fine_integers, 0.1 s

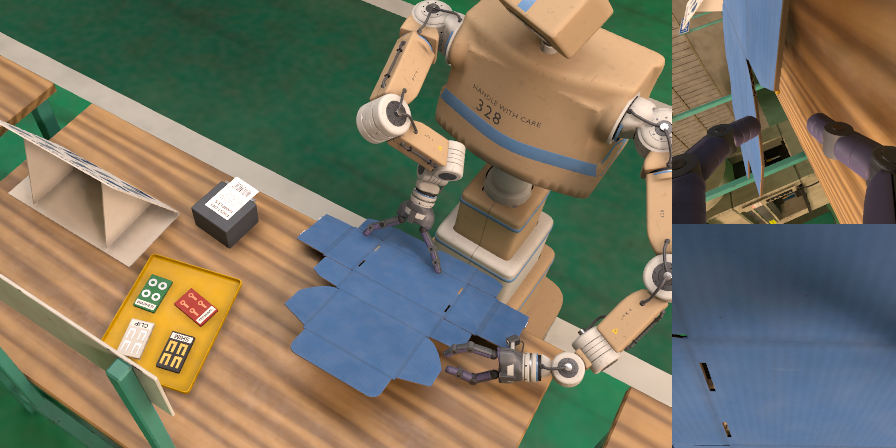R 359 -101 836, 60 6 -80, -9 100 1, 126, tips 0 -101 126, 0 102 129. L 559 165 915, 44 -87 -23, 14 32 -94, 32, tips 0 25 147, 0 -24 147. Base. Camera 1230 369 2333, -46 -36 -81, -61 79 0
35888,-10132,83568,-1099,24922,438,12610,0,-10115,12631,0,10226,12853,55911,16544,91512,-2147,21498,-15948,3245,0,2457,14660,0,-2448,14702,0,0,0

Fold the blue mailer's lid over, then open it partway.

35909,-10116,83489,-1136,24923,394,12610,0,-10172,12630,0,10310,12765,56341,15567,92324,-1912,21360,-15814,2446,0,1857,14660,0,-1848,14703,-6,5,0
